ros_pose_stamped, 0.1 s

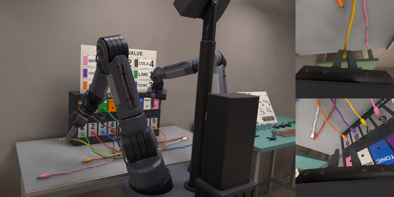R 553 -184 220, 43 -28 -86, 64 76 7, 29. L 413 361 128, 15 51 -85, -95 30 1, 14. Base. Camera -673 622 475, 85 -51 -14, -51 -86 5
right_pose: {position: {x: 0.5528, y: -0.1842, z: 0.2201}, orientation: {x: 0.339, y: 0.903, z: -0.059, w: 0.259}}
right_gripper: {position: 0.0294}
left_pose: {position: {x: 0.4127, y: 0.3610, z: 0.1284}, orientation: {x: -0.567, y: 0.776, z: 0.165, w: 0.219}}
left_gripper: {position: 0.0145}
base: {forward: 0.0000, left: 0.0000, turn_left: 0.000}

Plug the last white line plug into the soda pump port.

right_pose: {position: {x: 0.5430, y: -0.2360, z: 0.2042}, orientation: {x: 0.399, y: 0.878, z: -0.085, w: 0.250}}
left_pose: {position: {x: 0.4394, y: 0.3499, z: 0.1477}, orientation: {x: -0.505, y: 0.818, z: 0.145, w: 0.234}}
left_gripper: {position: 0.0003}
base: {forward: -0.0001, left: 0.0000, turn_left: 0.000}
